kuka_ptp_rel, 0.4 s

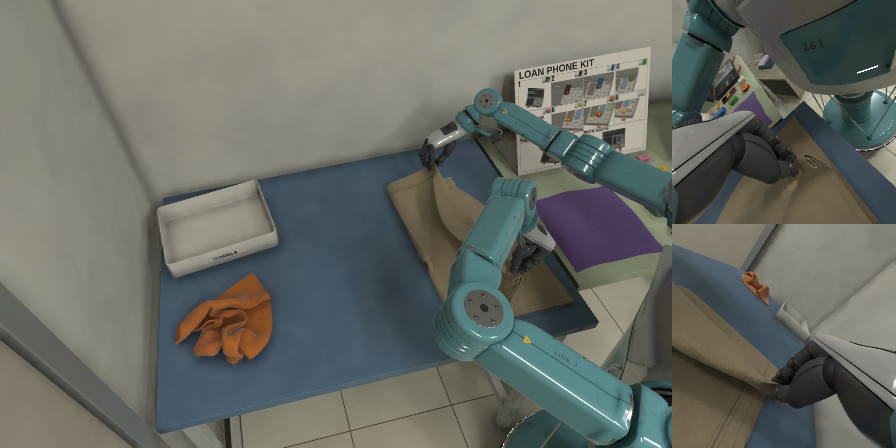R joints 83 30 -33 38 -97 72 123, 721 -310 891, 15 17 -97, 65 73 22, 0, tips 15 36 125, 22 50 126, 5 52 126. L joints 118 9 -93 96 122 -71 -48, 387 -50 955, 15 17 -97, 65 72 23, 0, tips 15 -37 125, 21 -50 126, 5 -49 126. Torso joints 199. Base. Camera 328 633 1781, 42 -52 -75, -82 -57 -6

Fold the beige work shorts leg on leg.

R: PTP_REL {A1 -2.21, A2 1.39, A3 0.55, A4 2.37, A5 0.76, A6 -0.36, A7 0.02}
R: GRIP(0.0)
L: PTP_REL {A1 -0.56, A2 -3.89, A3 -1.82, A4 0.93, A5 -3.04, A6 2.68, A7 3.98}
